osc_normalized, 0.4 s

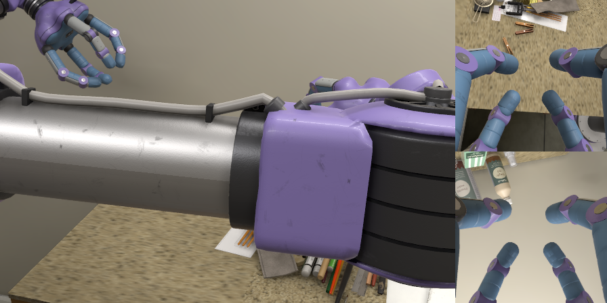R 660 -514 238, 75 50 -42, 9 55 83, 60, tips 0 -43 178, 36 0 178, 0 36 178, -36 0 178. L 742 -44 283, -9 -76 -65, -58 -49 65, 55, tips 0 41 178, 33 0 177, 0 -33 177, -33 0 177. Camera -239 -602 601, 87 26 -42, 28 -96 -2

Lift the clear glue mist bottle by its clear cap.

[0.158, 0.111, -0.011, 0.164, -0.328, -0.224, 0.42, 0.000, 0.016, 0.013, 0.063, 0.000, 0.025, 0.000, 0.063, 0.025, -0.063, 0.000, 0.025, -0.046, -0.009, 0.003, -0.290, -0.002, -0.044, 0.51, 0.000, 0.011, 0.023, 0.090, 0.000, 0.037, 0.000, -0.090, 0.037, -0.089, 0.000, 0.037]
